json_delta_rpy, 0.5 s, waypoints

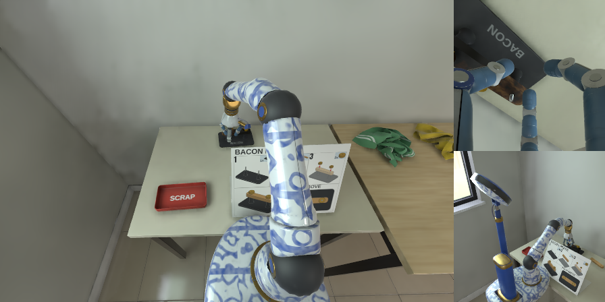R 624 123 949, 1 1 -100, -35 94 0, 39, tips 0 -28 147, 23 14 146, -23 13 147. Base. Head -1 52. Camera 15 150 1596, 62 -1 -79, -1 -100 0

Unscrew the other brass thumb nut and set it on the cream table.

{"arm": {"position": {"x": 11.1, "y": -16.4, "z": 27.4}, "rotation": {"roll": 0.0, "pitch": 1.1, "yaw": -57.3}, "grip": 0.33, "thumb": {"thumb_x": 0.0, "thumb_y": -3.6, "thumb_z": -0.1}, "index": {"index_x": 4.2, "index_y": 2.1, "index_z": 0.0}, "middle": {"middle_x": -4.7, "middle_y": 2.0, "middle_z": 0.0}}, "head": {"pan": -0.1, "tilt": -0.1}}
